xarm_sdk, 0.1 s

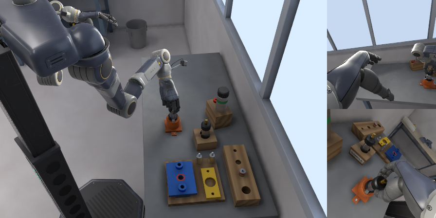R 446 -171 135, 0 0 -100, -42 -91 0, 35, tips 14 21 124, 24 72 125, 6 71 125, -10 43 56, -22 42 51. L 402 232 381, 21 -61 -76, -87 23 -43, 96, tips 15 12 123, 21 -106 124, 4 -106 125, -13 -107 122, -28 -104 102. Base. Camera -222 -862 1085, 47 53 -71, 73 -68 -3
right.set_servo_cartesian([445.7, -170.8, 135.0, -179.8, -0.1, -24.7])
right.set_gripper_position(310)
right.move_thumb(14.4, 21.3, 124.4)
right.move_index(24.2, 71.9, 125.5)
right.move_middle(6.2, 70.8, 125.3)
right.move_ring(-10.0, 42.9, 55.8)
right.move_little(-21.8, 41.9, 50.7)
left.set_servo_cartesian([402.0, 231.7, 381.2, -150.6, -29.2, -120.2])
left.set_gripper_position(850)
left.move_thumb(15.0, 12.0, 123.1)
left.move_index(21.1, -105.6, 124.2)
left.move_middle(4.0, -106.2, 125.3)
left.move_ring(-12.6, -106.9, 121.5)
left.move_little(-28.2, -104.4, 102.2)
base.move(0.0, 0.0, 0.0)

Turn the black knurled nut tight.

right.set_servo_cartesian([446.8, -170.1, 134.5, -179.9, 0.0, -18.2])
right.set_gripper_position(343)
right.move_thumb(14.4, 19.3, 124.4)
right.move_index(24.2, 74.9, 125.5)
right.move_middle(6.1, 73.8, 125.3)
right.move_ring(-10.1, 43.1, 55.6)
right.move_little(-21.1, 41.0, 51.3)
left.set_servo_cartesian([402.4, 231.4, 381.1, -150.6, -29.1, -120.1])
